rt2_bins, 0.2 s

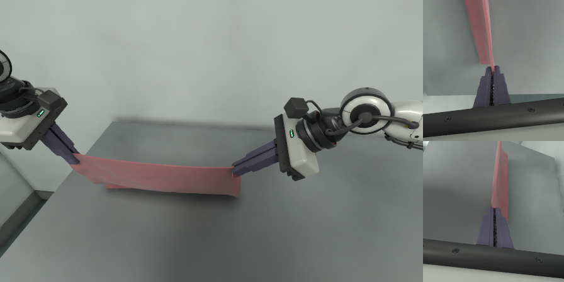R 479 -62 383, 20 65 -73, 98 -11 18, 3. L 521 343 375, 18 -5 -98, -98 10 -19, 3. Base. Head 0 40. Camera 155 0 739, 76 0 -65, 0 -100 0

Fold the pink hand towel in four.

0 108 130 117 128 133 129 254 108 130 117 128 132 128 255 128 128 128 128 128
